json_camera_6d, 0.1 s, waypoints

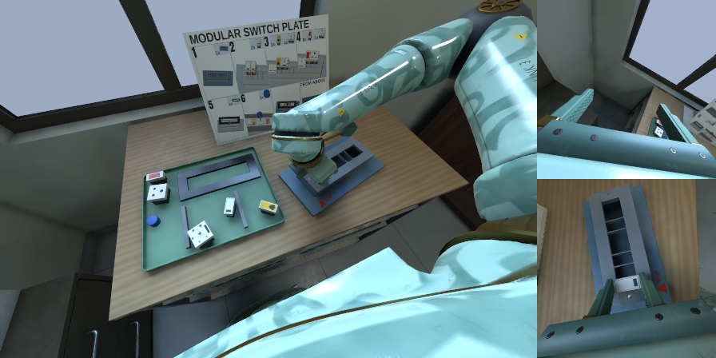R 126 -20 465, 40 25 88, 55 70 -45, 43. L -487 32 24, -48 -27 84, 78 -57 26, 110. Base. Head -23 57. Camera 1188, 0 -54 -84
{"right": {"position": [0.126, -0.020, 0.465], "rotation": [0.732, -0.667, -0.138, 0.555, 0.702, -0.447], "gripper": 0.043}, "left": {"position": [-0.487, 0.032, 0.024], "rotation": [-0.412, -0.773, -0.484, 0.777, -0.575, 0.256], "gripper": 0.110}, "base": [0.000, 0.000, 0.000], "head": [-0.398, 1.001]}

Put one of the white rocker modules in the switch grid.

{"right": {"position": [0.126, -0.020, 0.465], "rotation": [0.736, -0.664, -0.133, 0.555, 0.704, -0.444], "gripper": 0.057}, "left": {"position": [-0.487, 0.032, 0.024], "rotation": [-0.411, -0.772, -0.484, 0.777, -0.574, 0.256], "gripper": 0.110}, "base": [0.000, 0.000, -0.001], "head": [-0.396, 1.000]}
